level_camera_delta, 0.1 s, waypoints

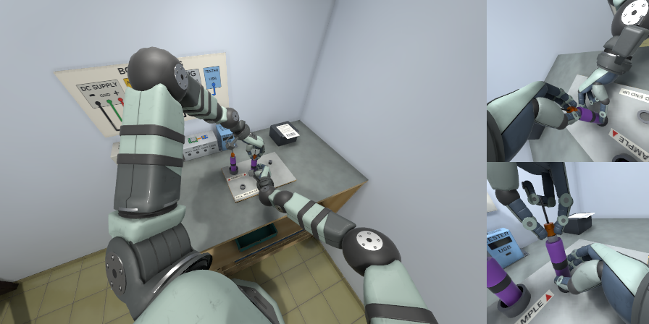R 47 567 474, -60 49 63, 72 0 69, 16, tips 13 25 104, 20 53 105, 4 54 105, -8 37 47. L 47 483 474, -1 100 0, -100 -1 -4, 9, tips 14 -29 104, 20 -49 105, 4 -51 105, -8 -34 50. Base. Head 39 47. Camera 611, 0 74 68, 100 0 0

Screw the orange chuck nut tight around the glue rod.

R500503499499500500486t501528488i497485494m500486494r500500500 L500501500500512500502t500501500i500498501m500499500r500500500 B500500500 E495500
